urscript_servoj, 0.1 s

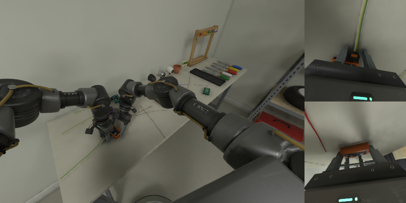R joints 81 -4 -111 42 -56 48 20, 559 45 821, -37 54 -75, -82 -58 -1, 79. L joints 94 1 -124 75 -70 16 110, 533 115 815, -13 17 -98, 81 59 0, 43. Torso joints 711. Base. Head -20 43. Camera 128 -28 1412, 68 -25 -69, -34 -94 0
servoj([1.4134, -0.0629, -1.9298, 0.7256, -0.9852, 0.8372, 0.3438]) # right
rq_move(72) # right
servoj([1.6399, 0.0129, -2.1555, 1.3160, -1.2235, 0.2858, 1.9225]) # left
rq_move(155) # left
set_torso([0.711])
set_base([0.000, 0.000, 0.0000])
set_head([-0.3485, 0.7571])

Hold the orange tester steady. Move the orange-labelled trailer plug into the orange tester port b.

servoj([1.4132, -0.0637, -1.9306, 0.7244, -0.9850, 0.8379, 0.3439]) # right
rq_move(94) # right
servoj([1.6318, -0.0215, -2.1617, 1.2542, -1.2246, 0.3073, 1.8995]) # left
set_base([0.000, 0.000, -0.0004])
